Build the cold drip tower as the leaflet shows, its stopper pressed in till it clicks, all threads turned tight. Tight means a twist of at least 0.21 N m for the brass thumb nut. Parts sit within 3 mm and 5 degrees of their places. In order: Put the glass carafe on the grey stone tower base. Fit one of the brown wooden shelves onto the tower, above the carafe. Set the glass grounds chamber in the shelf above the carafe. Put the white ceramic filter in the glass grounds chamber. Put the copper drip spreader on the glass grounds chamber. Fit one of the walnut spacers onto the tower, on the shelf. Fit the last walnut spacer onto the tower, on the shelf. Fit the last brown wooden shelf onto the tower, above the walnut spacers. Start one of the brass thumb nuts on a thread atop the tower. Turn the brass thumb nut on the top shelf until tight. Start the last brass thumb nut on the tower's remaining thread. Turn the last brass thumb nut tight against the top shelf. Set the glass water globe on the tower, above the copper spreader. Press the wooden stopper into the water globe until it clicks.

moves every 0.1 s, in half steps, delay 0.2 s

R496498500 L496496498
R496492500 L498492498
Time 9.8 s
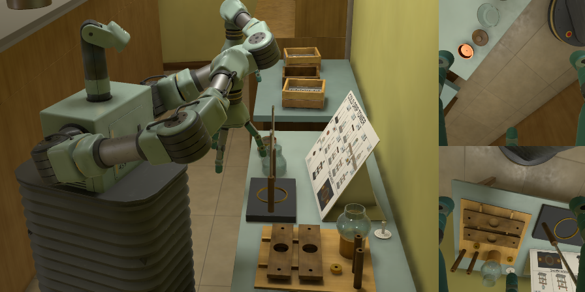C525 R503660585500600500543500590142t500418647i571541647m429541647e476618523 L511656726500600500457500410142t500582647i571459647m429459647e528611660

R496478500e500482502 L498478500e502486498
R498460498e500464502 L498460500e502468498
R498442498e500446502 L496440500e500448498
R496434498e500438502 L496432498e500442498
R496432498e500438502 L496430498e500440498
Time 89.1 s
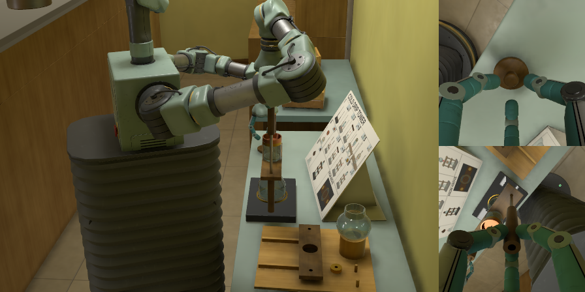C525 R532638618500600500400500500013t500486646i511507646m486508646e540598552 L538716738500600500553500585034t500525646i521487646m478487647e475649768

R500592498t499512494i484493492m521489488
R500596498t499513493i482493490m523487486
R498588498t499509496i487496494m517489490
R496584498t499509496i487497494
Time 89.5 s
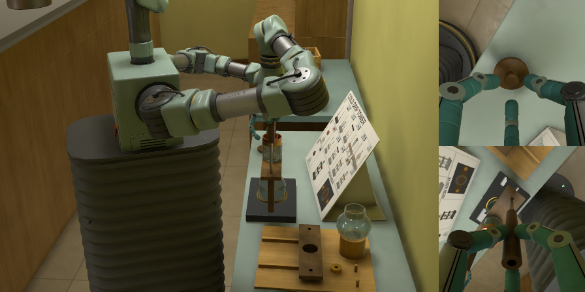C525 R532650619500600501400500500012t500487645i511506646m486509646e543606551 L538716738500600500553500585034t500525646i521487646m478487647e475649768

R494580498t499509496
R496566498t499509496
R498548498t499510495
R498528498
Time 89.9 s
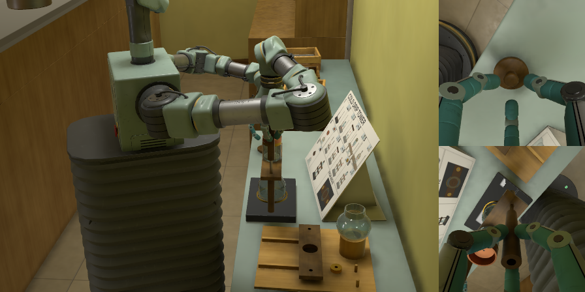C525 R532664618500600501400500500013t500486646i511506646m485509646e545615550 L538716738500600500553500585034t500525646i521487646m478487647e475649768

hold
Rt499510495i487497494m518489489
hold
hold
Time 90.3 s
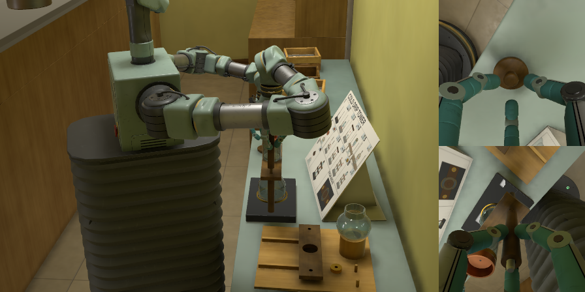C525 R532669618500600501400500500013t500486646i511506646m485509646e545619550 L538716738500600500553500585034t500525646i521487646m478487647e475649768

Rt500505497i493499497m510494495
Rt500499500i499500500m501500500
Rt500498500i501501500m499501500
Rt500498500i502501500m498501500
Rt500497500i503502500m497502500
Rt500492500i509506500m493504500
Rt500484500i515510500m486508500
Rt500477500i521513500m480511500
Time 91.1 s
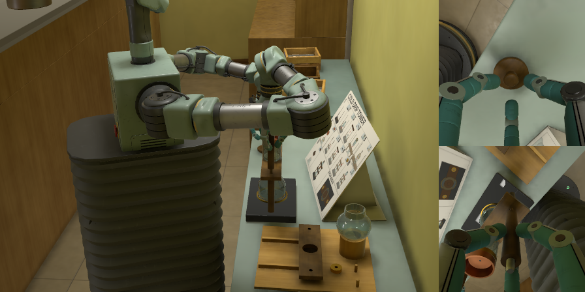C525 R532669618500600501400500500018t500483646i514507646m483510646e545619550 L538716738500600500553500585034t500525646i521487646m478487647e475649768

Rt500473500i524514500m476513500
Rt500476500i522513500m479512500
Rm488507500
hold
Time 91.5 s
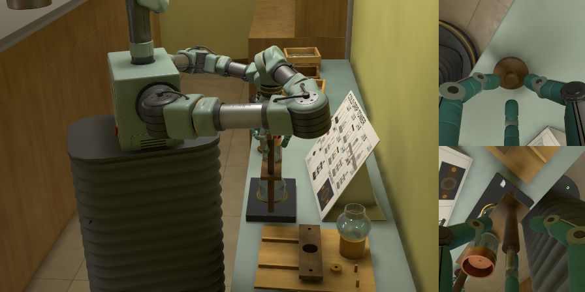C525 R532669618500600501400500500063t500461646i533519646m465520647e545619550 L538716738500600500553500585034t500525646i521487646m478487647e475649768

hold
hold
R498488498
R498474498
R498456498
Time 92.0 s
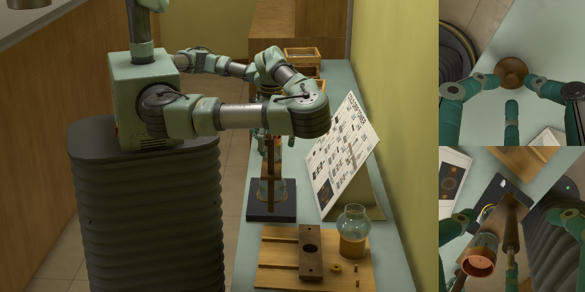C525 R532669618500600501400500500093t500445646i547528646m453527647e545619550 L538716738500600500553500585034t500525646i521487646m478487647e475649768

R498446498
R498440498
R498438498
R498436498
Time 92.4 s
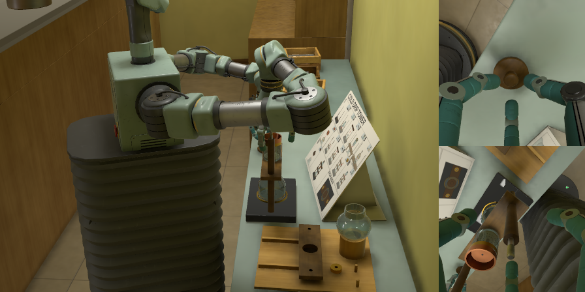C525 R532664618500600501400500500093t500445646i547528646m453527647e545616550 L538716738500600500553500585034t500525646i521487646m478487647e475649768

R498432496
R502432486500502500500
R508434468
R517452438500504500500
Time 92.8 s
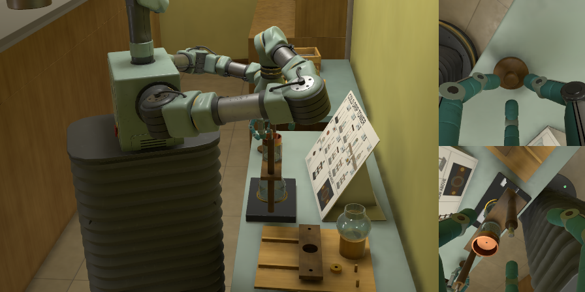C525 R532654618500600501400500500093t500445646i547528646m453527647e544609550 L538716738500600500553500585034t500525646i521487646m478487647e475649768

R527478408500504500500
R536508387500506500500
R540534375500506500500
R540554373500506500500
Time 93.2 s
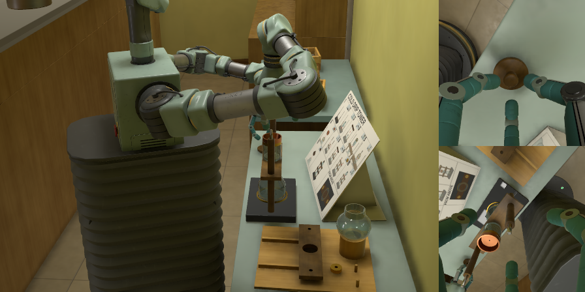C525 R535646611500600501400500502093t500445646i547528646m453527647e539605543 L538716738500600500553500585034t500525646i521487646m478487647e475649768

R538570377
R536584387498506500500
R534598396
R527610410498506500500
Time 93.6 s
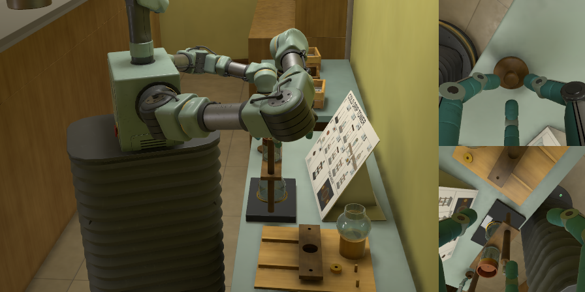C525 R541653592500600501400500505093t500445646i547528646m453527647e529611524 L538716737500600500553500585034t500525646i521487646m478487647e475649768

R523620422498506498500
R519628434498506498500
R515634446
R511638458500506500500
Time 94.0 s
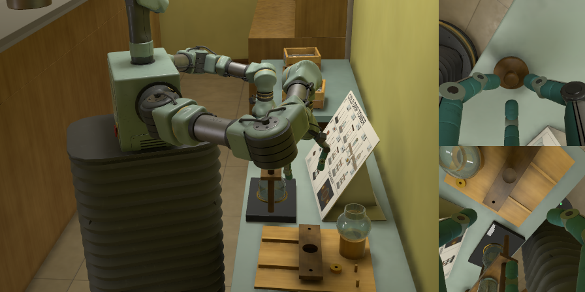C525 R546670578500600501400500508093t500445646i547528646m453527647e520621513 L538716737500600500553500585034t500525646i521487646m478487647e475649768

R506642468500506500500
R504642476500506500500
R502640482500506498500
R500624488
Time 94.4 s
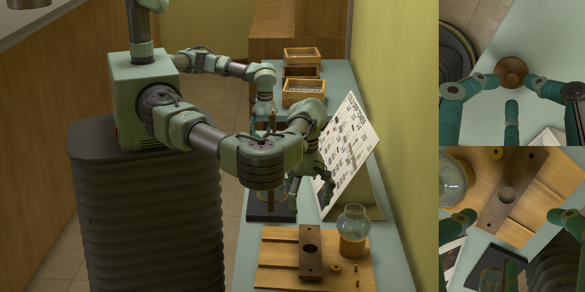C525 R549691570500600500401500510093t500445646i547528646m453527647e515630509 L538716737500600500553500585034t500525646i521487646m478487647e475649768

R498602494500504498500
R498570498
R498540500
R498516500
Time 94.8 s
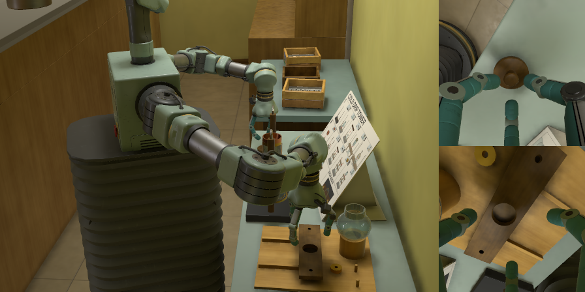C525 R550711568500600500401500513093t500445646i547528646m453527647e514638509 L538716737500600500553500585034t500525646i521487646m478487647e475649768

hold
hold
hold
hold
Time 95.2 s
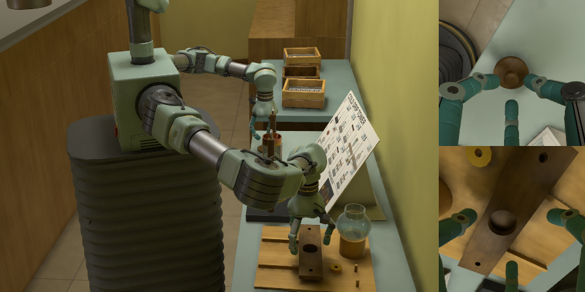C525 R550717568500600500401500514093t500445646i547528646m453527647e514640509 L538716737500600500553500585034t500525646i521487646m478487647e475649768

hold
R498496502
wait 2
R500512502
R500526504
R500538504
R498540502
R498530500
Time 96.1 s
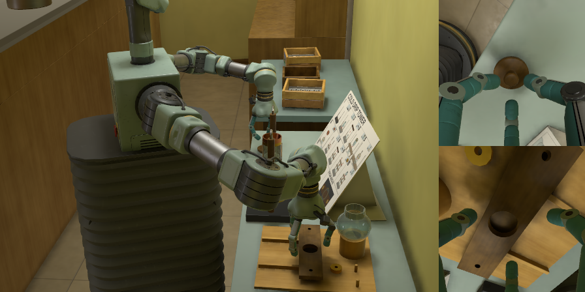C525 R550719568500600500401500514093t500445646i547528646m453527647e515641509 L538716737500600500553500585034t500525646i521487646m478487647e475649768

hold
hold
hold
hold
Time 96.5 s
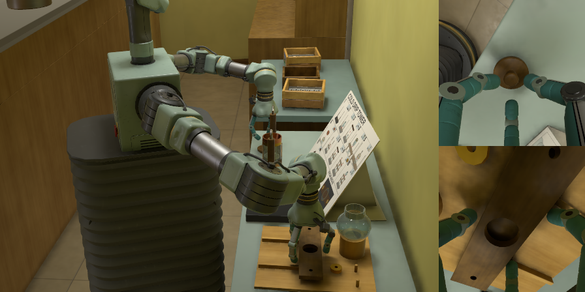C525 R550724568500600500401500514093t500445646i547528646m453527647e515643510 L538716737500600500553500585034t500525646i521487646m478487647e475649768

Rt500505500i496497500m503498500
Rt500506500i495497500m504498500
hold
Rt500505500i495497500m504498500
Rt500499500i495497500m504498500
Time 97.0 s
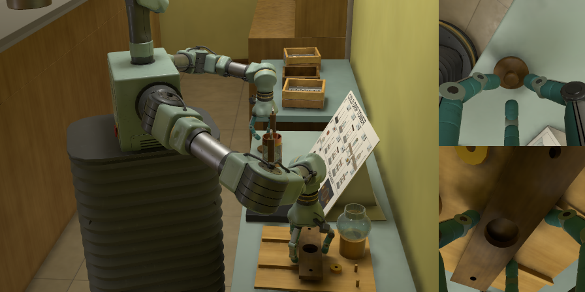C525 R550724568500600500401500514086t500449646i544526646m455526647e515643510 L538716737500600500553500585034t500525646i521487646m478487647e475649768

Ri500499500m504497500
Ri501500500m504497500
Rm504497500
Rm504497500
Rm500499499
Rt500506500i493496500m506496499
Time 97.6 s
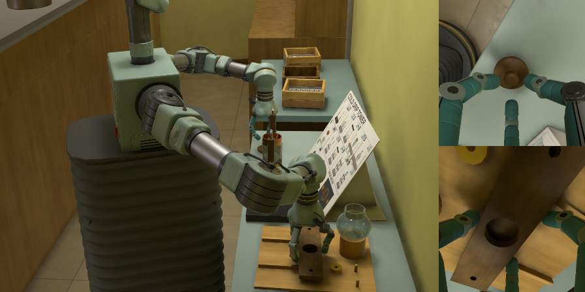C525 R550724568500600500401500514081t500449646i542524646m460523647e515643510 L538716737500600500553500585034t500525646i521487646m478487647e475649768

Rt500512499i486492498m512493497
R498494500t500516498i481489496m517490496
R498480500i486490497m513490497
R498462500t500520497i490489498m511488497e504480500
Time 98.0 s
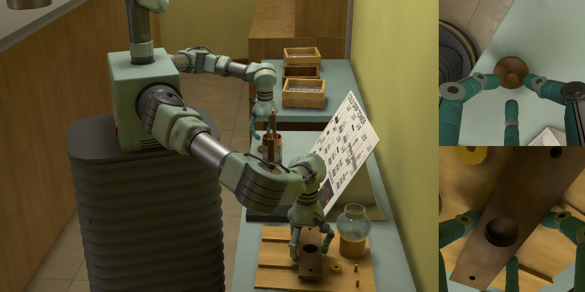C525 R550724568500600500401500514075t500450646i538523646m464522646e515643510 L538716737500600500553500585034t500525646i521487646m478487647e475649768

R498440500t500519497i496490498m507487497
R498420502t500518497i496489498m506486497
R498394504
R496372508i497488498m505485497
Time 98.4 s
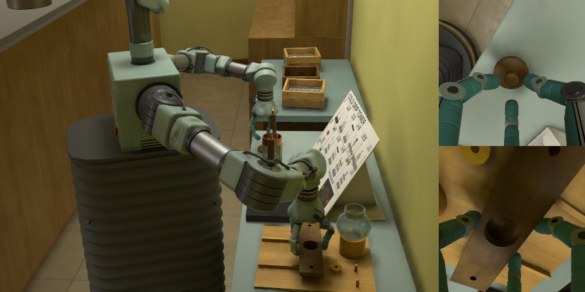C525 R550720568500600500401500514065t500451646i530521645m471521645e515641510 L538716737500600500553500585034t500525646i521487646m478487647e475650768

R496358514
R494352518500500502500i498488498m504485497
R492350526
R489350534i499488498m503485497
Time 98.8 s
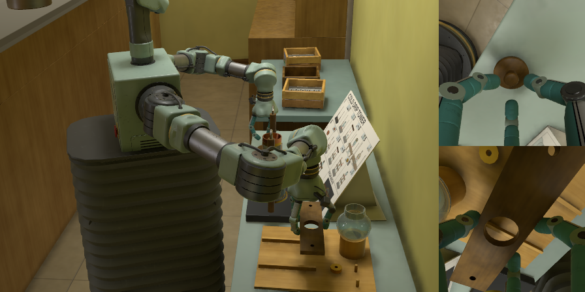C525 R550702569501600500401501514065t500450646i530520645m471520645e514634509 L538716737500600500553500585034t500525646i521487646m478487647e475650768

R485354546m502485498
R483358558e545434543
R479368572e553430555
R477376584i500488499
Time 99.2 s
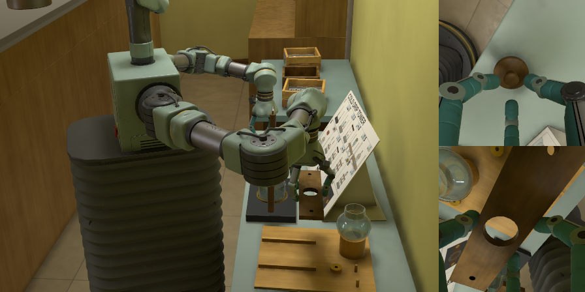C525 R549680574500600500401500514065t500449646i530520645m471520645e518626511 L538716737500600500553500585034t500525646i521487646m478487647e475650768

R473390600
R470404612
R466424624500498500500
R464442633
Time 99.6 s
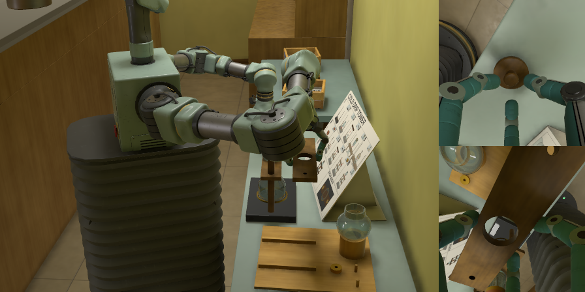C525 R546660586500600500401500514065t500449646i531519646m471519646e526615520 L538716737500600500553500585034t500525646i521487646m478487647e475649768

R462458639
R462468641
R462476643
R462482643
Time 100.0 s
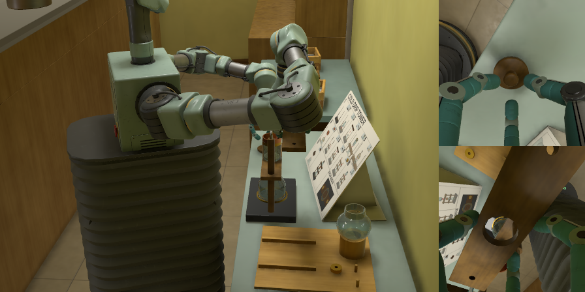C525 R541650606500600500401500513065t500449646i531519646m471519646e538608538 L538716738500600500553500585034t500525646i521487646m478487647e475649768

R462494641
R464504633
R470520606
R479530574
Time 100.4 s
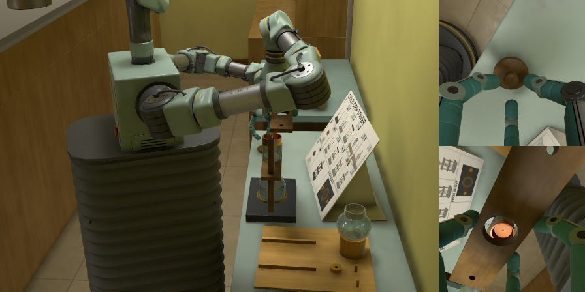C525 R535647628500600500401500513065t500449646i531519646m471519646e546605561 L538716738500600500553500585034t500525646i521487646m478487647e475649768

R487526538
hold
hold
hold
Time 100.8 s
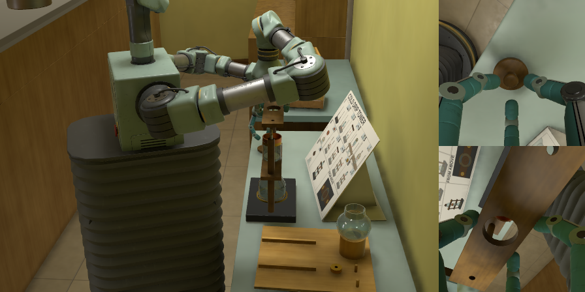C525 R532651643500600499401500513065t500449646i531519646m471519646e549607576 L538716738500600500553500585034t500525646i521487646m478487647e475649768

hold
R498498500
hold
R496506498
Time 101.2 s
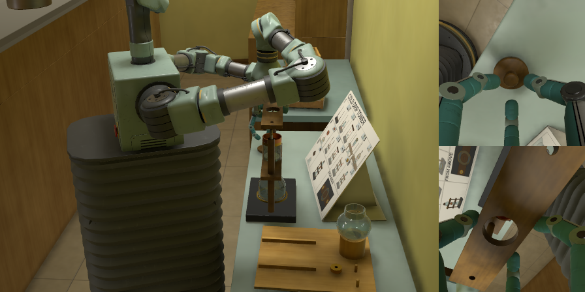C525 R531652643500600500401500513065t500449646i531519646m471519646e549607577 L538716738500600500553500585034t500525646i521487646m478487647e475649768

R494514498498500500500
R494520498
R496522498
hold
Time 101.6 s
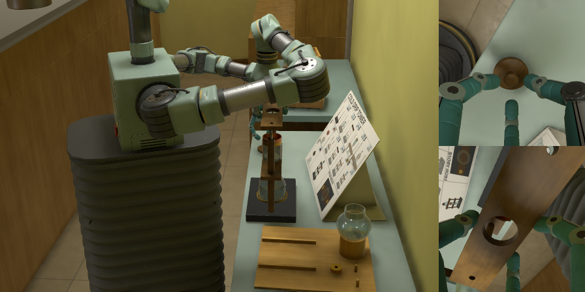C525 R531653644500600500401500513065t500449646i531519646m471519646e549608577 L538716738500600500553500585034t500525646i521487646m478487647e475649768

hold
hold
hold
hold
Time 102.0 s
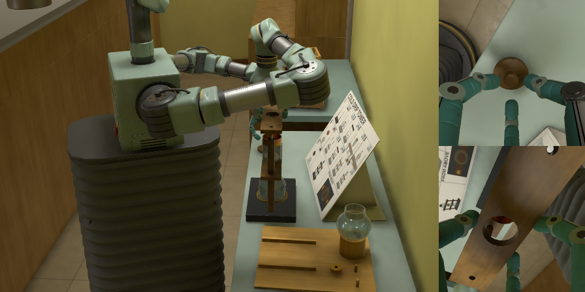C525 R531656644500600499401500513065t500449646i531519646m471519646e550610578 L538716738500600500553500585034t500525646i521487646m478487647e475649768

hold
hold
R498498496
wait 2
R496514496
R496528496
R498536496
R498532498
R498520498
